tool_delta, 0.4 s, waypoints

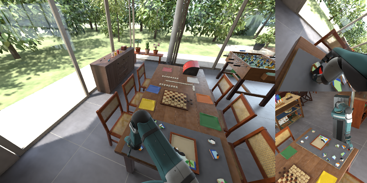R -74 956 452, 13 98 16, -70 -2 71, 25, tips 16 19 124, 16 74 125, 6 44 67. Base. Camera 1744, 0 61 80, 100 0 0

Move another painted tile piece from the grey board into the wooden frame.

R502499501484461459485t500511498i501489498m500500497
